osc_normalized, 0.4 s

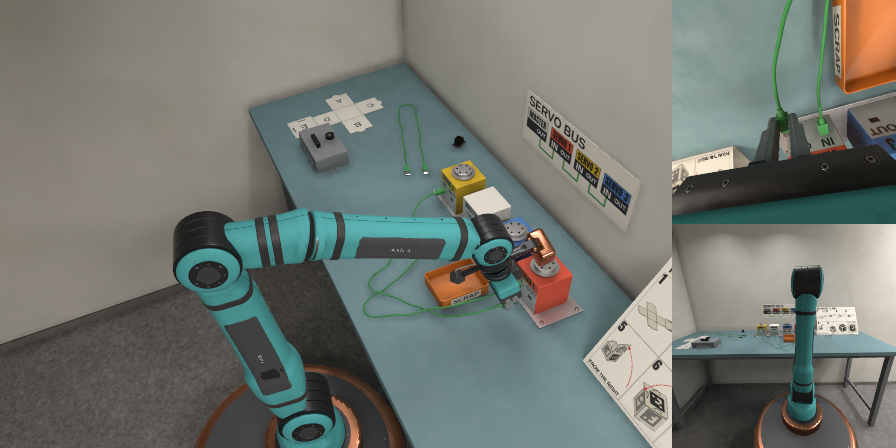R 546 -132 881, 25 -6 -97, 20 98 -1, 14. Base. Camera -64 -803 2000, 24 68 -69, 89 -43 -12

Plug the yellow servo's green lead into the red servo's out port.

[0.063, 0.001, -0.064, -0.003, -0.010, 0.060, 1.00, 0.000, 0.000, 0.000]
